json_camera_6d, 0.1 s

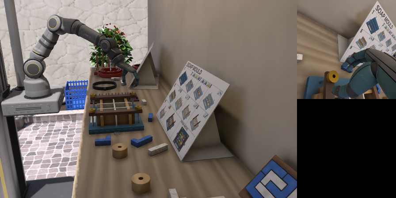R -90 -74 1325, 1 95 31, 90 13 -41, 45, tips 12 11 104, 20 68 105, 5 68 105. Base. Camera 490, 0 -95 -32
{"arm": {"position": [-0.090, -0.074, 1.325], "rotation": [0.433, -0.289, 0.854, 0.902, 0.126, -0.414], "gripper": 0.045, "thumb": [0.012, 0.011, 0.104], "index": [0.020, 0.068, 0.105], "middle": [0.005, 0.068, 0.105]}, "base": [0.000, 0.000, 0.000]}

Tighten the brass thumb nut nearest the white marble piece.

{"arm": {"position": [-0.136, -0.117, 1.323], "rotation": [0.433, -0.289, 0.854, 0.901, 0.129, -0.414], "gripper": 0.045, "thumb": [0.012, 0.010, 0.104], "index": [0.020, 0.069, 0.105], "middle": [0.005, 0.068, 0.105]}, "base": [0.000, 0.000, 0.000]}
